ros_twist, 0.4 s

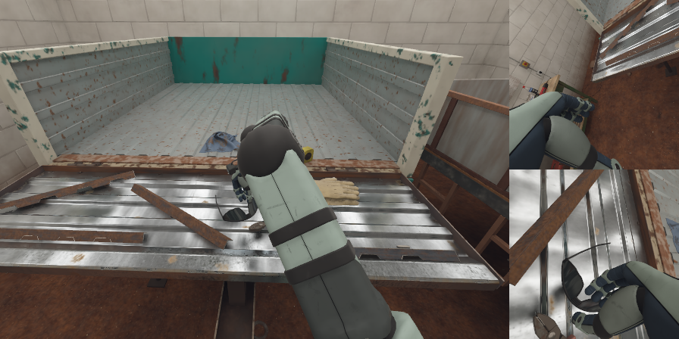R 538 -411 101, -37 5 -93, 92 -9 -37, 26, tips 13 20 104, 18 58 105, 3 59 105, -10 59 102. L 510 324 312, 0 0 -100, -100 0 0, 81, tips 13 10 103, 18 -89 104, 3 -89 105, -11 -90 102. Camera 121 -62 539, 62 -58 -53, -68 -73 0

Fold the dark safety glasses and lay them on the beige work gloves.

right_twist: {linear: {x: 0.093, y: 0.008, z: -0.059}, angular: {x: 0.02, y: 0.18, z: -0.04}}
right_gripper: {position: 0.025}
right_thumb: {thumb_x: 0.000, thumb_y: -0.001, thumb_z: 0.000}
right_index: {index_x: 0.000, index_y: 0.000, index_z: -0.001}
right_middle: {middle_x: 0.000, middle_y: -0.002, middle_z: 0.000}
right_ring: {ring_x: 0.000, ring_y: 0.000, ring_z: 0.000}
left_twist: {linear: {x: 0.000, y: -0.001, z: 0.000}, angular: {x: 0.00, y: 0.00, z: 0.00}}
left_gripper: {position: 0.081}
left_thumb: {thumb_x: 0.000, thumb_y: 0.000, thumb_z: 0.000}
left_index: {index_x: 0.000, index_y: 0.000, index_z: 0.000}
left_middle: {middle_x: 0.000, middle_y: 0.000, middle_z: 0.000}
left_ring: {ring_x: 0.000, ring_y: 0.000, ring_z: 0.000}
